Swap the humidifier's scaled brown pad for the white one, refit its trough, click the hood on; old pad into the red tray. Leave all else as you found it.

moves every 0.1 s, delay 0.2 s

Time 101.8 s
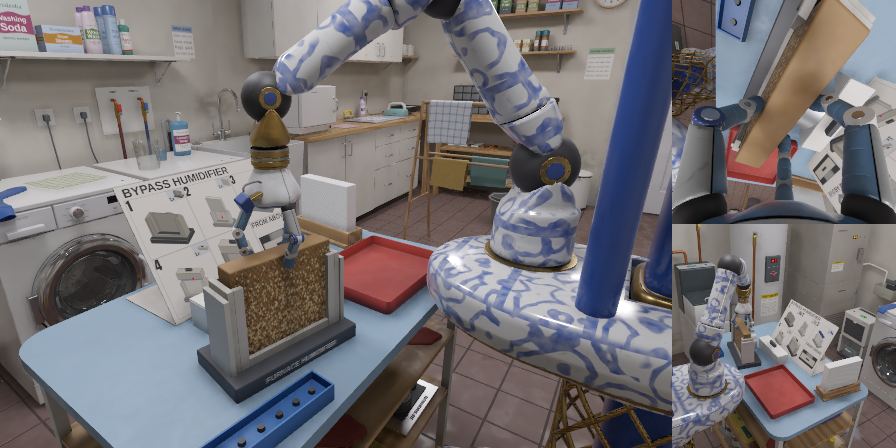C520 R475575408500600500433500574055t500467648i531519647m469519647e544472427

Rt500513496i492491498m509492498
Rt500515495i491490497m509490497
Rt500517494i491489497m508489497
Rt500519493i491488496m507488496
hold
R500498500
R500491500
R500482500
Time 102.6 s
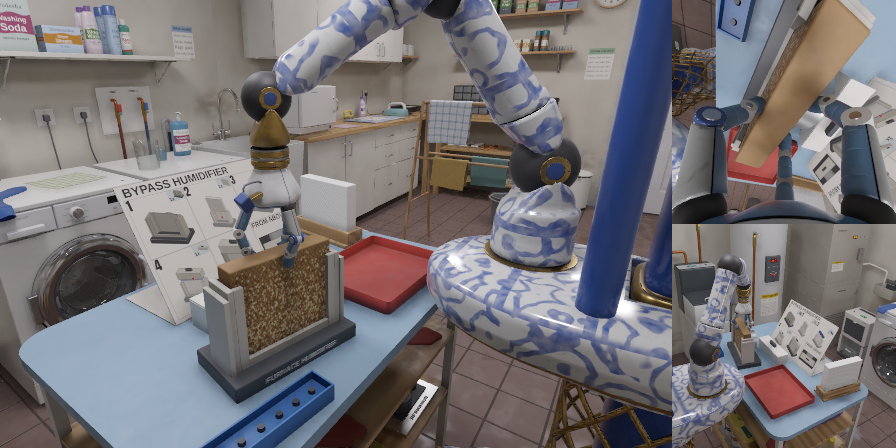C520 R475576408500600500433500574051t500468647i529518647m471518647e544472427

R500472500
R500464500
R500456500
R500450500
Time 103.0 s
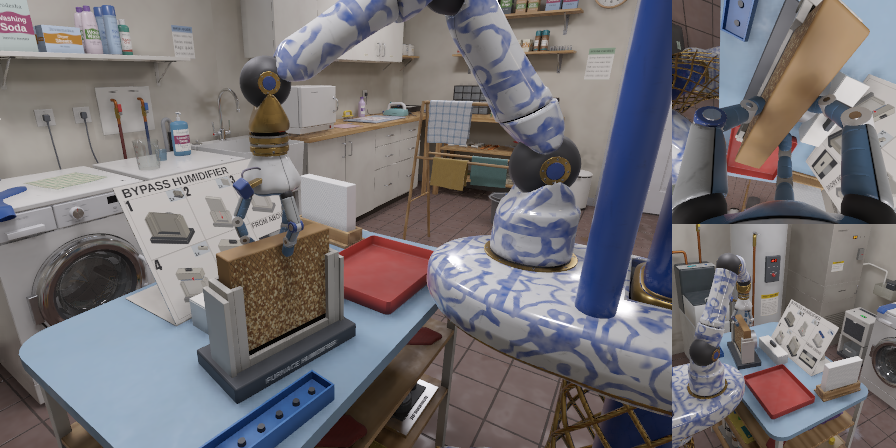C520 R475566408500600500433500574051t500468647i529518647m471518647e548469427

R501447500
R501446501
R501449504
R503455510
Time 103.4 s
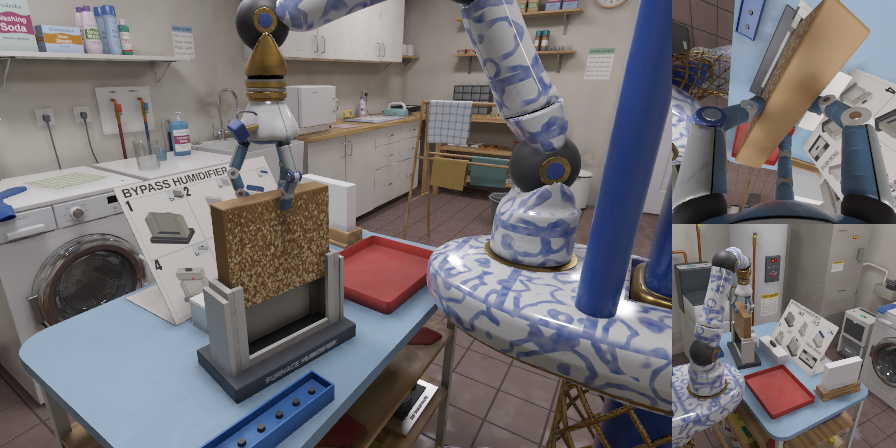C520 R475545408499600500433499574051t500468647i529518647m471518647e554466426

R508464522
R514476534
R519489543
R522500547
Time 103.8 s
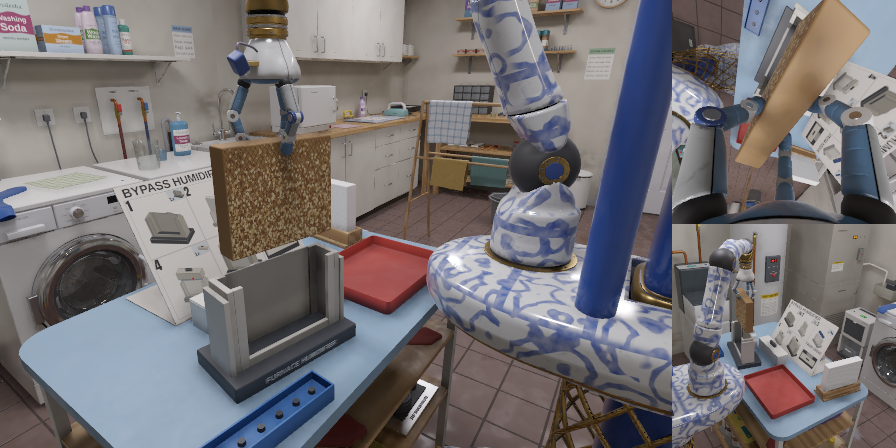C520 R478527415499600500433500574051t500468647i529518647m471518647e560464428

R524508547
R525513544
R526518543
R526521542
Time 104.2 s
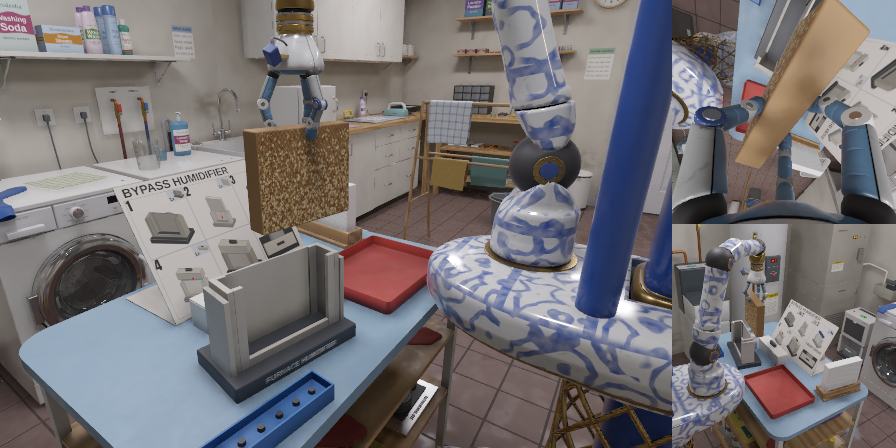C520 R487528434499600500433500574051t500468647i529518647m471518647e570460430

R526523539
R527524538
R528526538
R528527536
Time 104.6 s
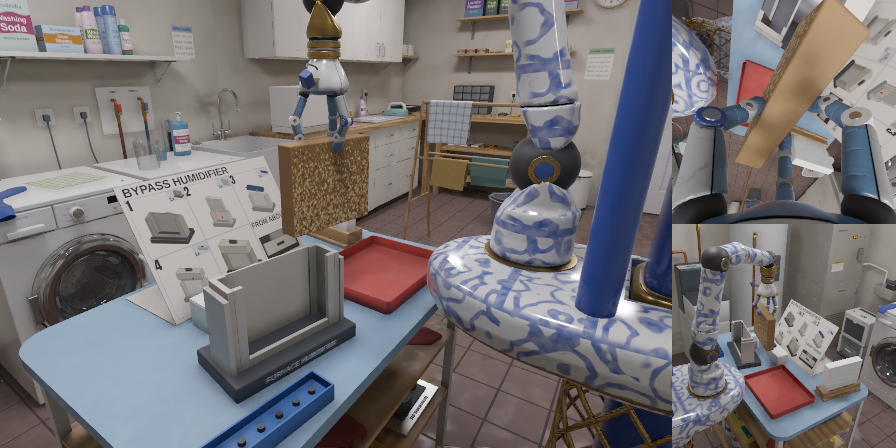C520 R499538452500600500433500574051t500468647i529518647m471518647e577459431

R528529534
R528530533
R528530531
R527530529
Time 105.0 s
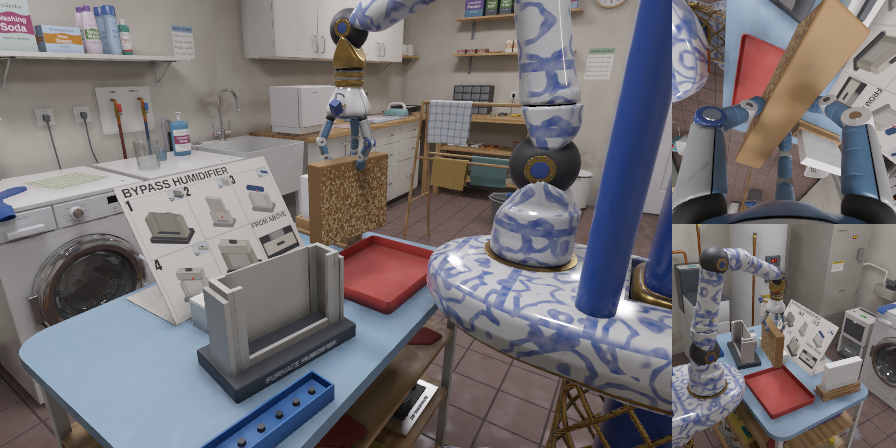C520 R511551468500600500433500574051t500468647i529518647m471518647e579459433

R524528524
R520524520
R515519514
R510515509
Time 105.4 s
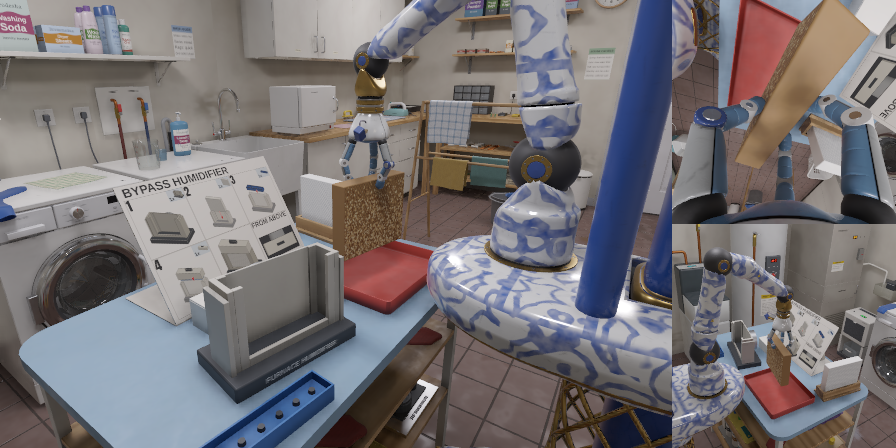C520 R522564479500600500433500574051t500468647i529518647m471518647e577459437

R505512504
R501510501
R500505500
R500501500
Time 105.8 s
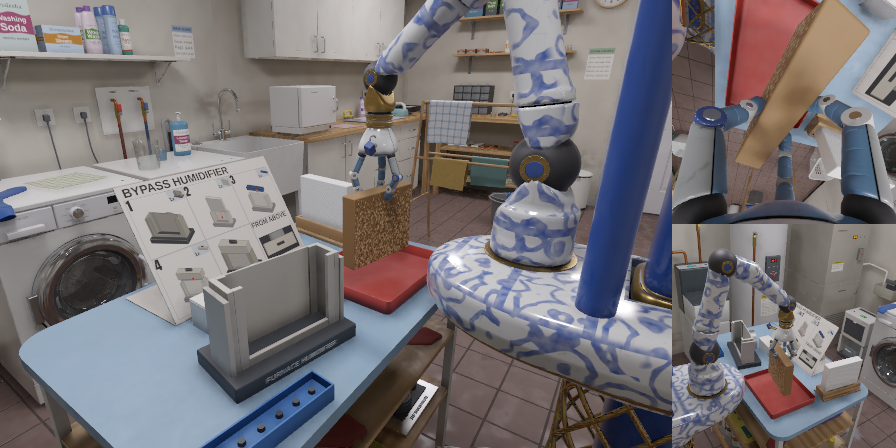C520 R526571483500600500433500574051t500468647i529518647m471518647e575460439

hold
hold
R500507500
R500515500
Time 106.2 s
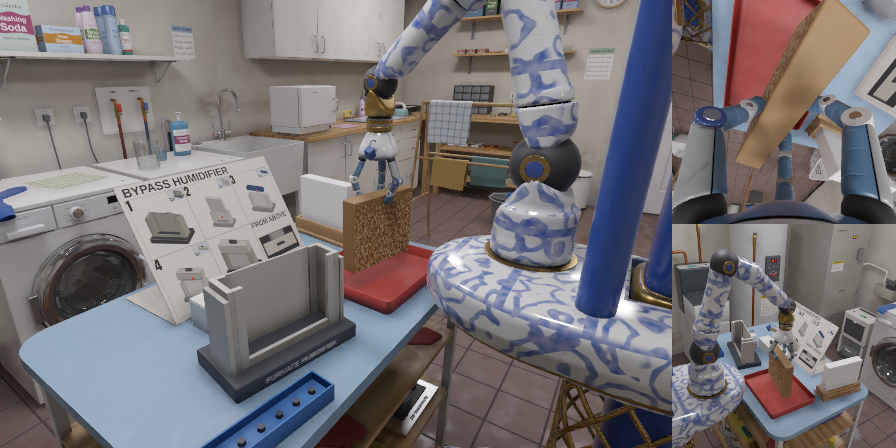C520 R526572483500600501433500574051t500468647i529518647m471518647e575460439

R500520500
R500520500
R500516500
R500510500
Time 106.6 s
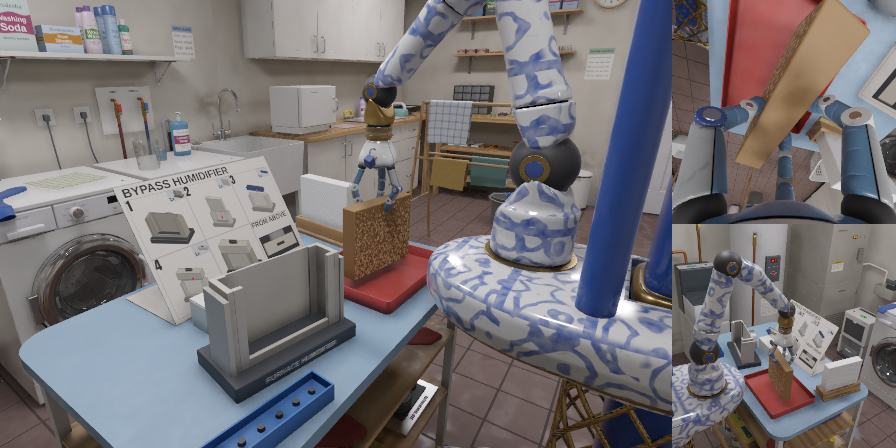C520 R526580483500600500433500574051t500468647i529518647m471518647e571462443

hold
Rt500503500i500498500m499498500
Rt500504499i501497500m498497500
Rt500506499i501495500m498496500
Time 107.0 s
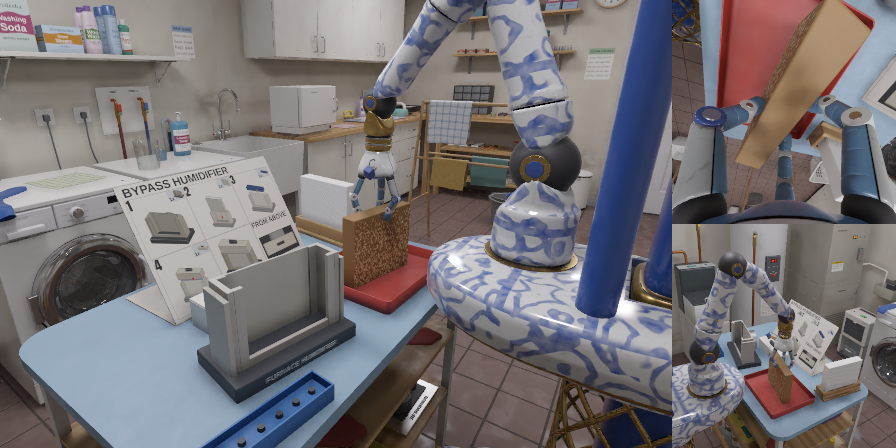C520 R526582483500600501433500574053t500467647i530519647m471519647e570462444

R500502499t500506499i500496500m499497500
Rt500502500i500499500m500499500
R500501500t500499500i500501500m500501500
Rt500499500i501501500m499501500
R501500500t500498500i502501500m498501500
Rt500498500i503501500m497501500
Rt500493500i506502500m495502500
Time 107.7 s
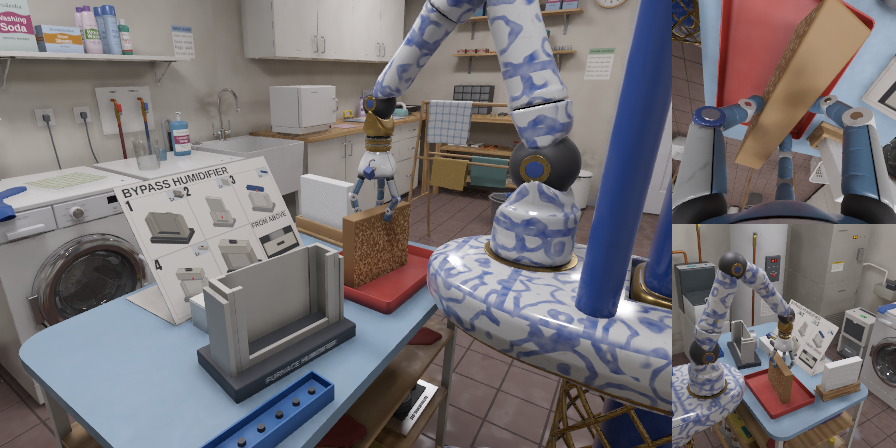C520 R526582483500600501433500574056t500465648i531520647m470520647e570463444

Rt500489499i510504500m490504500
Rt500486499i513506500m487506500
Rt500488499i511505500m489505500
Ri506503500
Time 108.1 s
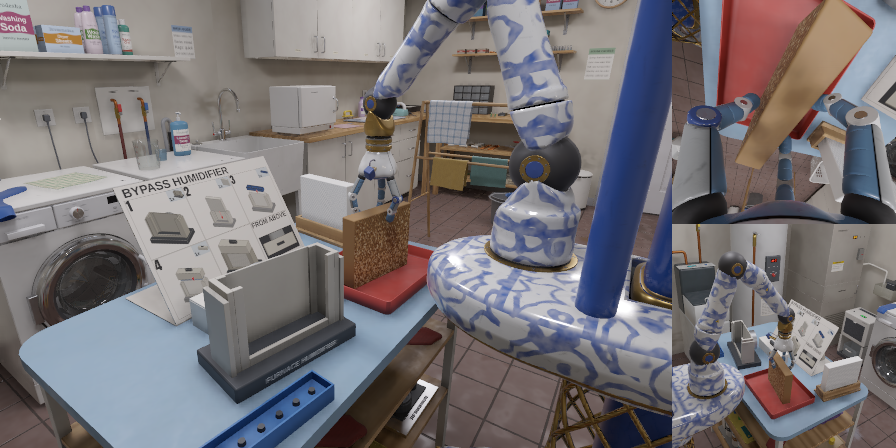C520 R526582483500600501433500574072t500456647i538523647m463523647e570462444

hold
R500498500m499500500
R500491500
R500483500
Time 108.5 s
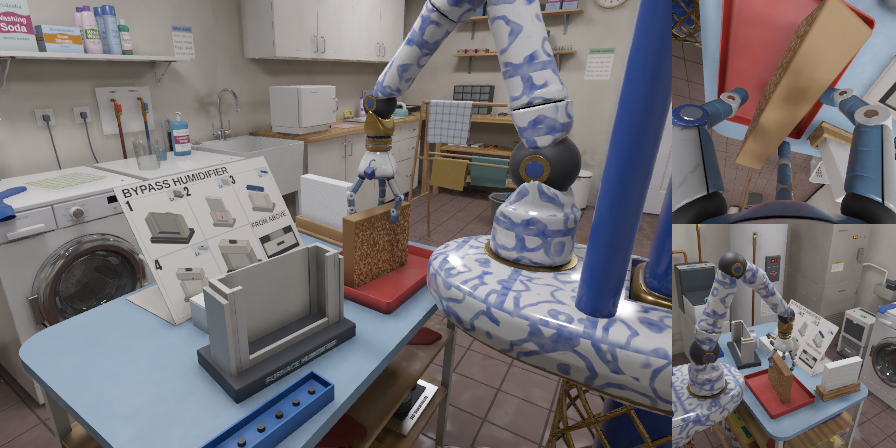C520 R526582483500600501433500574090t500447647i545527647m454527647e570462444

R499474501500501500500
R497467502500502500500
R494466506500507500500
R491468510499512500500
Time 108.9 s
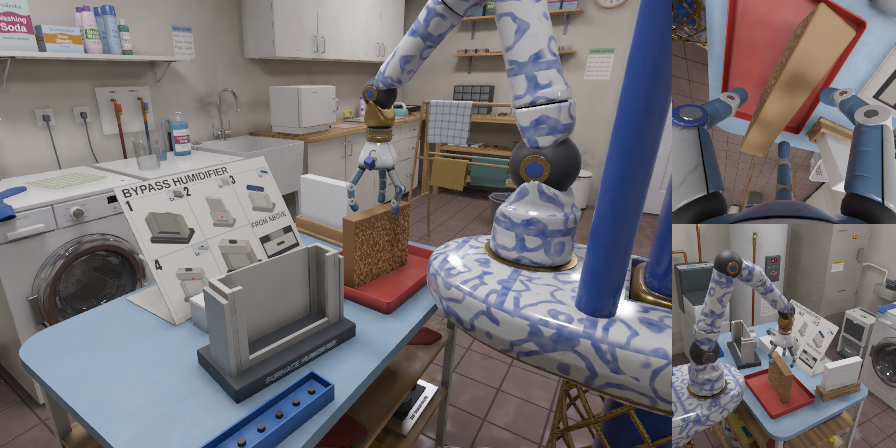C520 R525573483500600501434499575090t500447646i546527647m454527647e575460439

R488472515499515500500
R487475518500517500500
R486478521500518499500
R485480524500519499500
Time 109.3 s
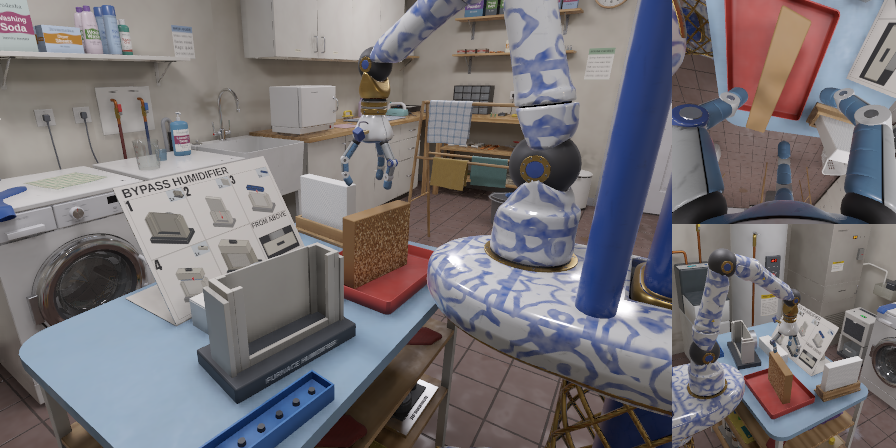C520 R521560488499600500448500586090t500447646i546527647m454527647e575460439

R484483527500519500500
R485486528500518501500
R485489529500519500500
R485492530501519500500
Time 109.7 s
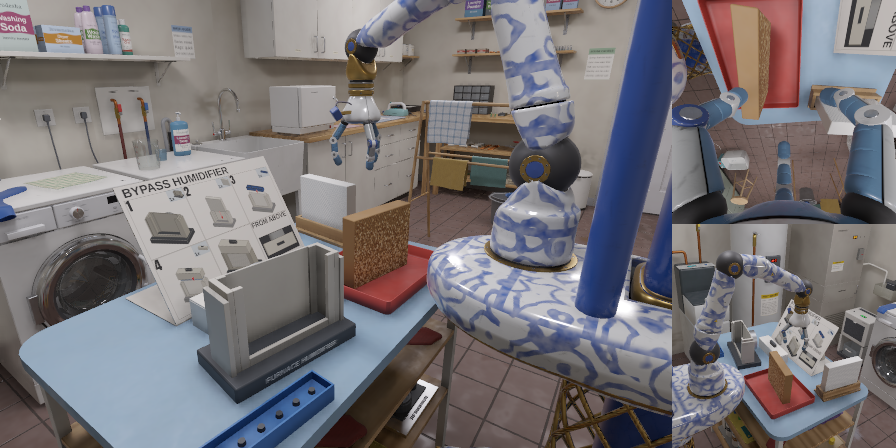C520 R515552499500600500474500597090t500447646i546527647m454527647e569463445

R485495531501518500500
R487496531501518500500
R487499532500518501500
R487501533500519501500
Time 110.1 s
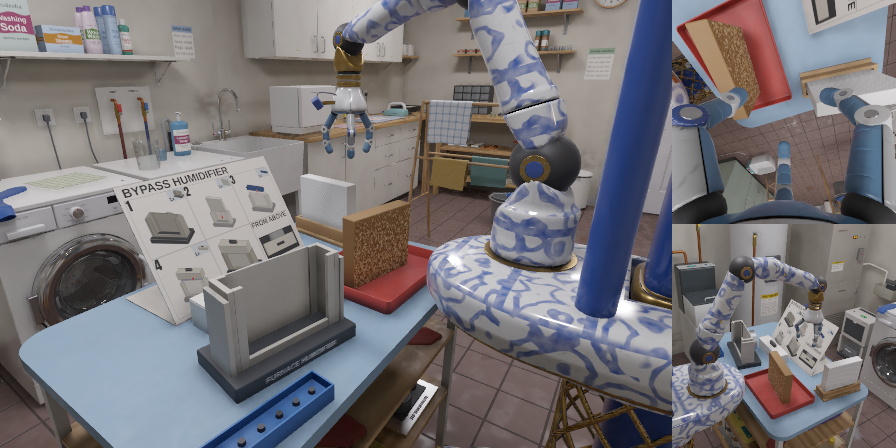C520 R508548512501600500502500600090t500447646i546527647m454527647e560469454

R488503532501519500500
R489505532501518500500
R490507532501518501500
R490509533501518501500
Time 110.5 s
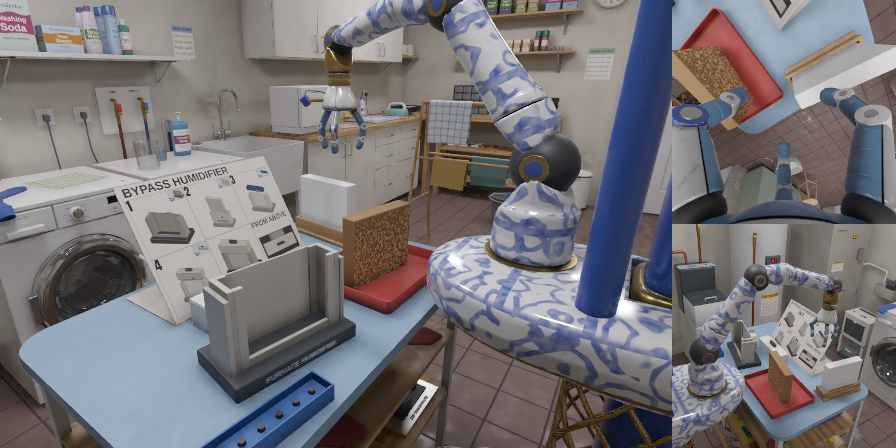C520 R502549527501600500533500594090t500447646i546527647m454527647e552478464

R491511531500518500500
R491512531500518500500
R492515530501517501500
R493517528502514501500
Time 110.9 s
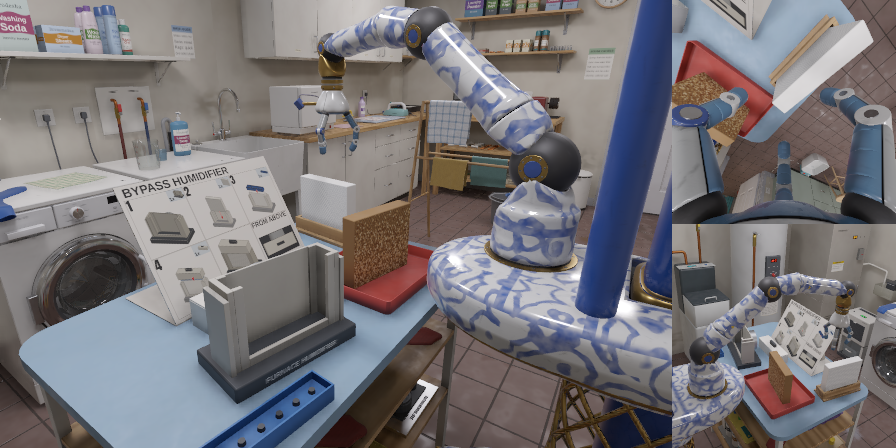C520 R499553539501600499555500584090t500447646i546527647m454527647e545492475

R495518522502509501500
R497519516501505501500
R498517508
R499515502
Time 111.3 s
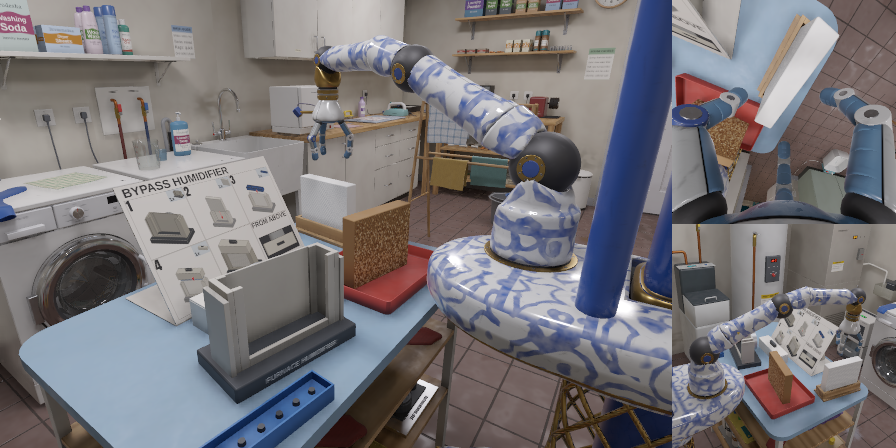C520 R496561550500600501569500572090t500447646i546527647m454527647e543506484

R499509500500500500500
R500504500
hold
hold
